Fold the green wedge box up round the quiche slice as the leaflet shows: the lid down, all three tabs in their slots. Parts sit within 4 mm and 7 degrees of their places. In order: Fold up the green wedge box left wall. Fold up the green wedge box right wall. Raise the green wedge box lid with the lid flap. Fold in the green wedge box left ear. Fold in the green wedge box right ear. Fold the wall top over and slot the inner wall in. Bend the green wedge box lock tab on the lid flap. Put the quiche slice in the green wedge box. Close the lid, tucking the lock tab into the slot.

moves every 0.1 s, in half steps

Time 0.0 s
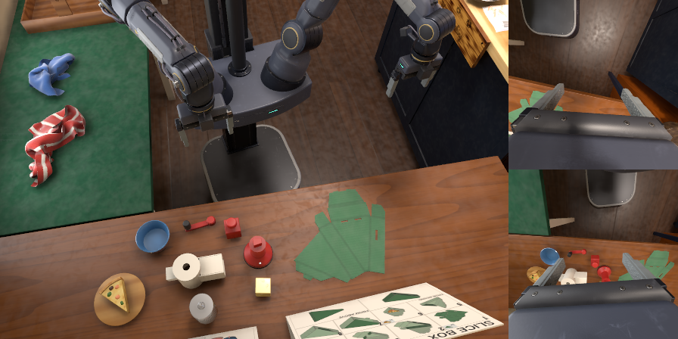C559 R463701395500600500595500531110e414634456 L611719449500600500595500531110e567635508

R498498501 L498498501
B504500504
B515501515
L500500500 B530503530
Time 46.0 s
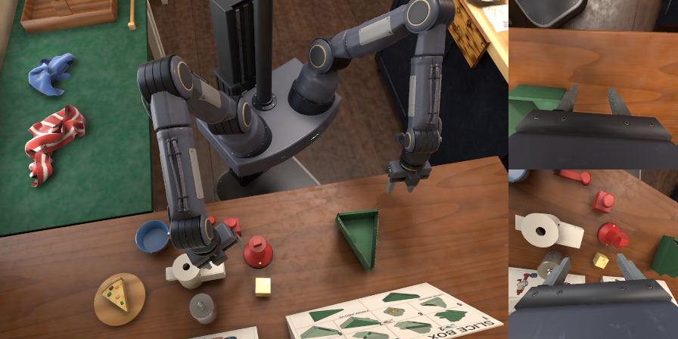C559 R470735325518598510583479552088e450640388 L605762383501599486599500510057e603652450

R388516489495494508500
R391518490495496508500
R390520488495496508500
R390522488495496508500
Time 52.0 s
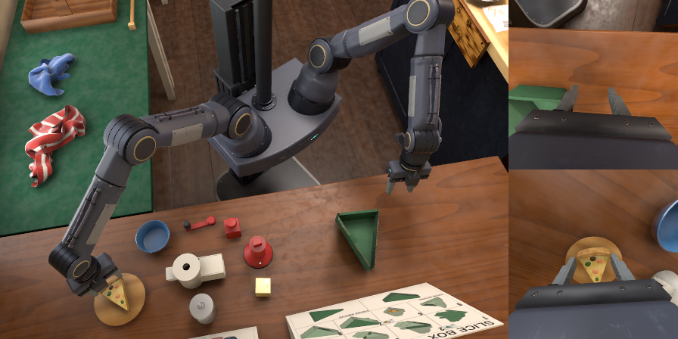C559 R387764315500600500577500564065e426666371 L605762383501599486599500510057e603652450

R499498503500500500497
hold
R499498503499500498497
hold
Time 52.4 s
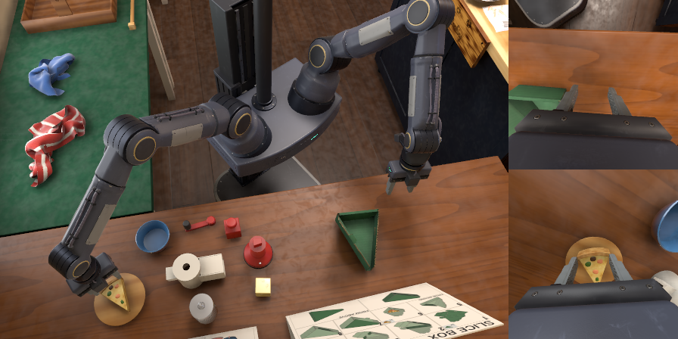C559 R387764315500600500577500564059e426667371 L605762383501599486599500510057e603652450

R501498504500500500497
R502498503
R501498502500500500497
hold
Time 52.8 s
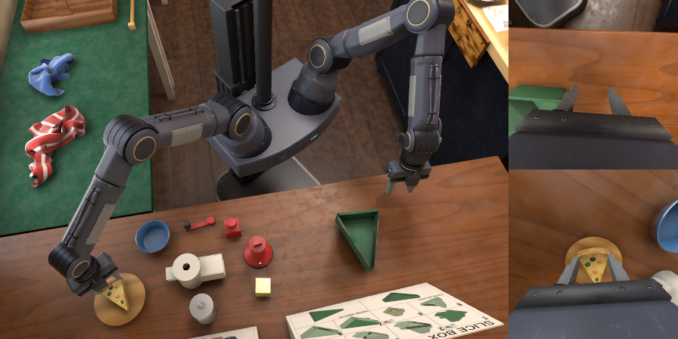C559 R387764315500600500577500564053e426667371 L605762383501599486599500510057e603652450

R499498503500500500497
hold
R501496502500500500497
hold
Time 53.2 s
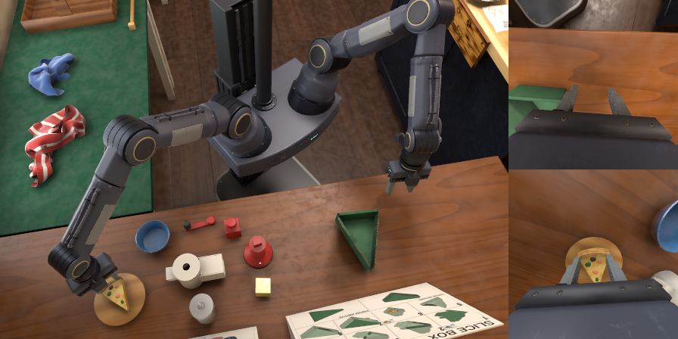C559 R387764315500600500577500564047e426667371 L605762383501599486599500510057e603652450

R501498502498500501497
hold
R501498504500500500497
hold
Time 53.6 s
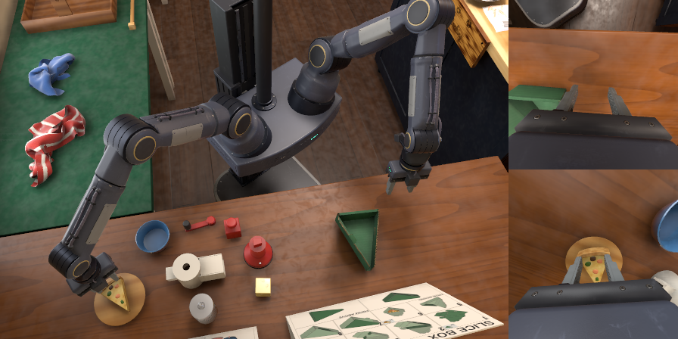C559 R387764315500600500577500564041e426666371 L605762383501599486599500510057e603652450

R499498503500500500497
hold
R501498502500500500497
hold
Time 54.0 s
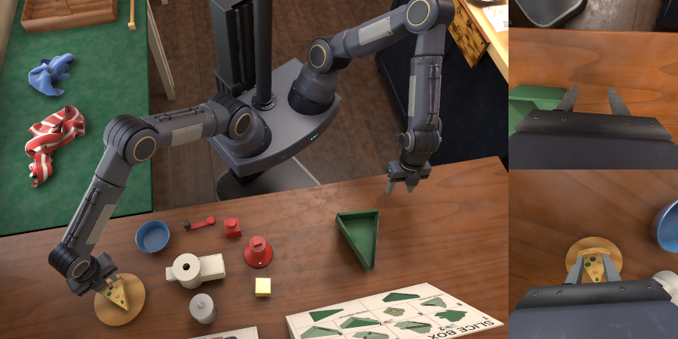C559 R387764315500600500577500564035e426666371 L605762383501599486599500510057e603652450

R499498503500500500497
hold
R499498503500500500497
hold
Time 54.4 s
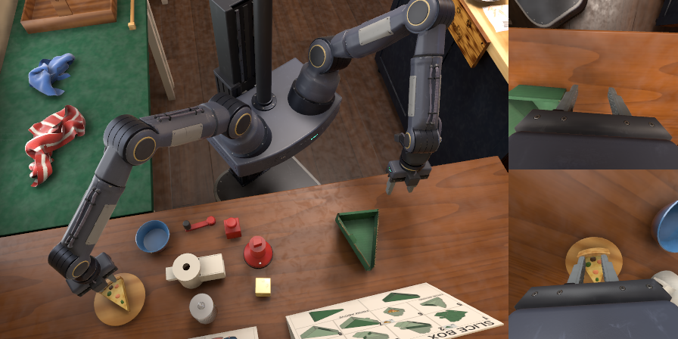C559 R387764315500600500577500564029e426667371 L605762383501599486599500510057e603652450

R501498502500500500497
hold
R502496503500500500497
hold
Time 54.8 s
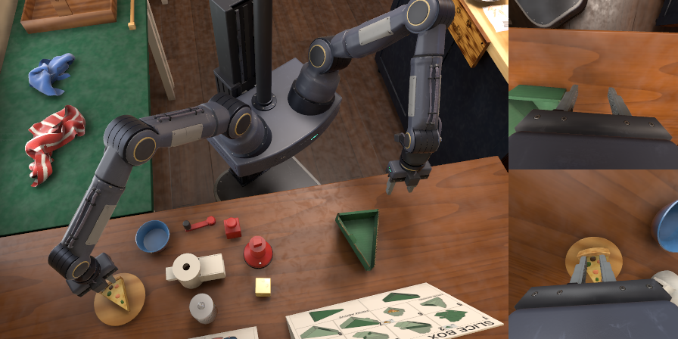C559 R387764315500600501577500564023e426667371 L605762383501599486599500510057e603652450

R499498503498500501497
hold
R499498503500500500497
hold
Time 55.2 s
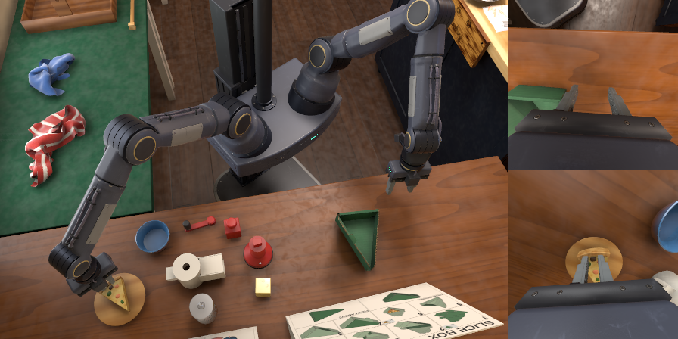C559 R387764315500600500577500564017e426666371 L605762383501599486599500510057e603652450

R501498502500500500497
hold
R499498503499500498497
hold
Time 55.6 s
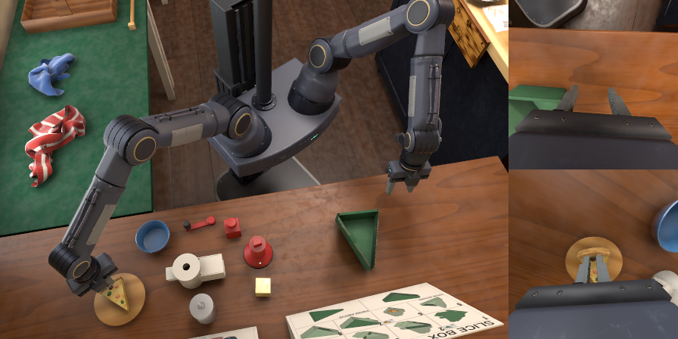C559 R387764315500600500577500564011e426667371 L605762383501599486599500510057e603652450

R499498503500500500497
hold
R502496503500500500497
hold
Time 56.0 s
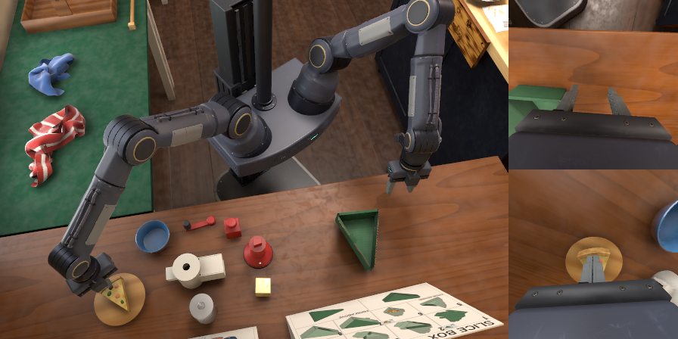C559 R387764315500600500577500564000e426667371 L605762383501599486599500510057e603652450

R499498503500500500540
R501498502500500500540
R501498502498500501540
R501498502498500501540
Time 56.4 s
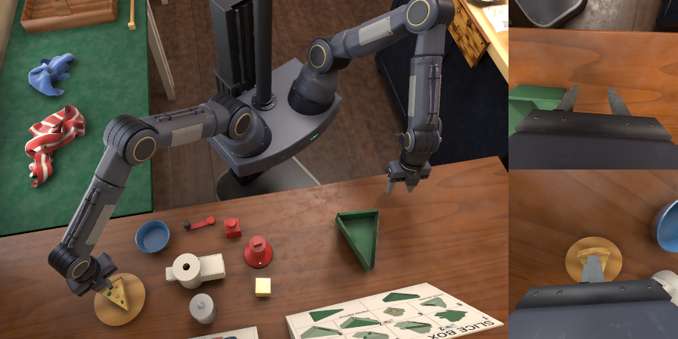C559 R387764315500600500577500564000e426666371 L605762383501599486599500510057e603652450

R499498503500500500540
R499498503500500500540
R499498503500500500540
R499498503500500500540
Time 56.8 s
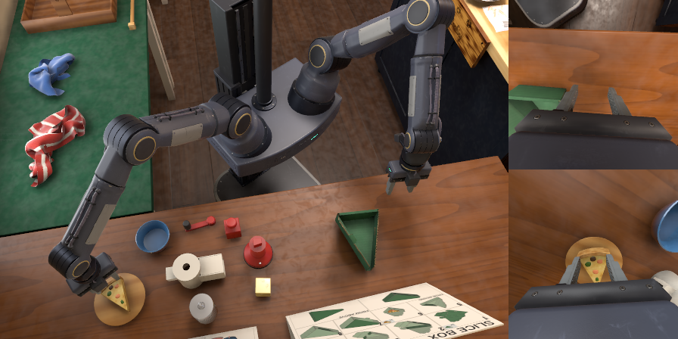C559 R387764315500600500577500564055e426666371 L605762383501599486599500510057e603652450

hold
hold
R502500503
R501516504
